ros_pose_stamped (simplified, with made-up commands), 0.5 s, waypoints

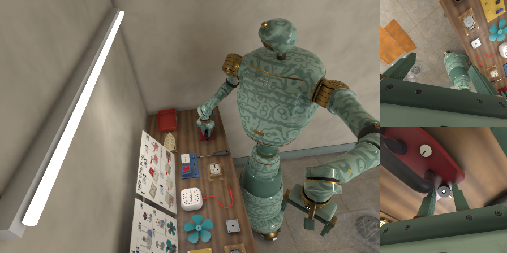R 135 -379 908, -1 -1 -100, -23 97 0, 33. L 548 364 1314, 0 0 -100, 0 -100 0, 110. Base. Camera 969 378 2037, -50 -54 -68, -66 74 -11
right_pose: {position: {x: 0.1346, y: -0.3789, z: 0.9078}, orientation: {x: 0.114, y: -0.993, z: 0.003, w: 0.005}}
right_gripper: {position: 0.0334}
left_pose: {position: {x: 0.5484, y: 0.3641, z: 1.3141}, orientation: {x: -1.000, y: 0.000, z: -0.001, w: 0.000}}
left_gripper: {position: 0.1100}
base: {forward: 0.0000, left: 0.0000, turn_left: 0.000}

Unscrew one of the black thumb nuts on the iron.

right_pose: {position: {x: 0.1342, y: -0.3790, z: 0.9074}, orientation: {x: 0.165, y: -0.986, z: 0.005, w: 0.009}}
right_gripper: {position: 0.0124}
left_pose: {position: {x: 0.5483, y: 0.3643, z: 1.3140}, orientation: {x: -1.000, y: 0.000, z: -0.001, w: 0.000}}
base: {forward: 0.0000, left: 0.0001, turn_left: 0.000}
